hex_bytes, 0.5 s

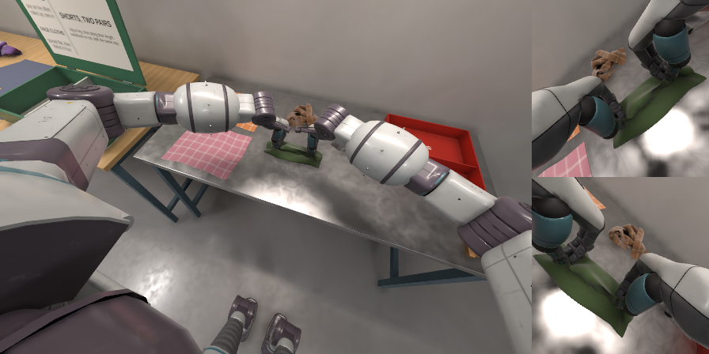R 194 631 536, -2 99 -14, 15 14 98, 0, tips 20 51 152, 26 70 155, 5 63 152. L 48 631 574, -7 99 -13, -50 -15 -86, 0, tips 23 -54 150, 28 -74 155, 6 -69 153. Base. Head 24 57. Camera 672, 0 84 54, 100 0 0

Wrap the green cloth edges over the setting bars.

7FC7AA7F9800800800FD57D264D8AB80C92F86D7F98B68448028517ED800800800EF97CE9CD8AC80E6E686D7F275B842800800800800800
